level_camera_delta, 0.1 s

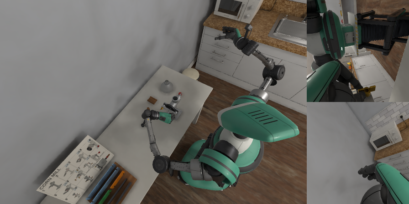R 362 632 850, -79 27 55, 58 2 82, 96, tips 15 -12 123, 21 106 124, 4 106 125, -13 107 122, -28 104 102. L 49 1039 486, 58 57 58, -73 5 68, 0, tips 17 -38 123, 17 -52 126, 6 -45 63, -10 -43 56, -22 -41 51. Base. Camera 1257, -8 86 51, 100 9 0

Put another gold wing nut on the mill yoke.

R500500500 L502500504500500500501t502491497i501510497m500500500r500500500l501501501 B500500500
